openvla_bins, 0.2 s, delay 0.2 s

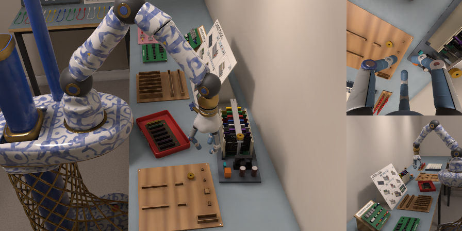R 116 104 1244, 3 78 63, 100 -5 1, 36, tips 0 -26 147, 22 13 147, -23 13 146. Base. Camera 1003, -3 -78 -63

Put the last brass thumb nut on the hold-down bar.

118 139 132 127 105 108 65 128 128 128 128 128 128 128 128 128 128 128 128
